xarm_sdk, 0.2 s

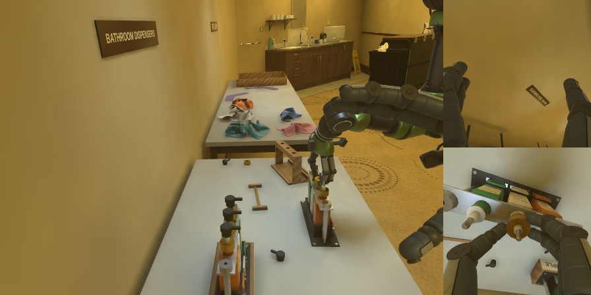R 425 -147 170, 1 4 -100, -38 92 3, 25, tips 0 -21 145, 12 21 147, -12 21 146. L 512 495 521, 96 28 -8, -25 64 -73, 126, tips 0 75 145, 12 -74 147, -12 -74 147. Base. Camera 626 767 653, 11 -92 -37, -99 -10 -7
right.set_servo_cartesian([424.8, -147.0, 169.9, 178.2, 1.4, -157.4])
right.set_gripper_position(168)
right.move_thumb(0.0, -21.3, 145.2)
right.move_index(11.5, 20.7, 146.5)
right.move_middle(-11.5, 20.8, 146.1)
left.set_servo_cartesian([511.6, 495.5, 521.1, -96.5, 43.1, -78.0])
left.set_gripper_position(850)
left.move_thumb(0.0, 75.2, 145.4)
left.move_index(11.5, -74.1, 146.5)
left.move_middle(-11.5, -74.1, 146.5)
base.move(0.0, 0.0, 0.0)

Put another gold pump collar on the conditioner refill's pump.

right.set_servo_cartesian([425.0, -146.2, 169.8, 179.8, 0.5, -169.5])
right.set_gripper_position(160)
left.set_servo_cartesian([511.6, 495.4, 521.1, -96.7, 43.2, -78.1])
base.move(0.0, 0.1, 0.0)
